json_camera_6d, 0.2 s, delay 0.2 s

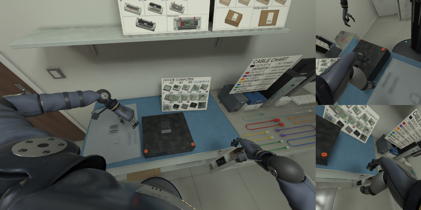R 399 242 538, 0 65 76, 26 -74 62, 60, tips 15 9 125, 24 84 126, 6 84 125, -10 40 66, -22 39 59. L -178 118 644, 0 65 76, -95 -23 19, 60, tips 14 -9 124, 24 -85 126, 6 -84 126, -10 -40 66, -22 -39 59. Base. Camera 789, 0 -65 -76
{"right": {"position": [0.399, 0.242, 0.538], "rotation": [-0.967, -0.194, 0.166, 0.256, -0.738, 0.624], "gripper": 0.060, "thumb": [0.015, 0.009, 0.125], "index": [0.024, 0.084, 0.126], "middle": [0.006, 0.084, 0.125], "ring": [-0.010, 0.040, 0.066], "little": [-0.022, 0.039, 0.059]}, "left": {"position": [-0.178, 0.118, 0.644], "rotation": [-0.297, 0.726, -0.620, -0.955, -0.226, 0.192], "gripper": 0.060, "thumb": [0.014, -0.009, 0.124], "index": [0.024, -0.085, 0.126], "middle": [0.006, -0.084, 0.126], "ring": [-0.010, -0.040, 0.066], "little": [-0.022, -0.039, 0.059]}, "base": [0.000, 0.000, 0.000]}

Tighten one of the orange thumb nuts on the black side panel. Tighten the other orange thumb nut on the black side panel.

{"right": {"position": [0.401, 0.243, 0.537], "rotation": [-0.967, -0.195, 0.166, 0.256, -0.738, 0.624], "gripper": 0.061, "thumb": [0.015, 0.009, 0.125], "index": [0.024, 0.084, 0.126], "middle": [0.006, 0.084, 0.125], "ring": [-0.010, 0.041, 0.065], "little": [-0.021, 0.039, 0.060]}, "left": {"position": [-0.177, 0.119, 0.643], "rotation": [-0.299, 0.726, -0.619, -0.954, -0.229, 0.193], "gripper": 0.061, "thumb": [0.014, -0.009, 0.124], "index": [0.024, -0.085, 0.125], "middle": [0.006, -0.085, 0.125], "ring": [-0.010, -0.040, 0.065], "little": [-0.021, -0.040, 0.060]}, "base": [0.000, 0.000, 0.000]}
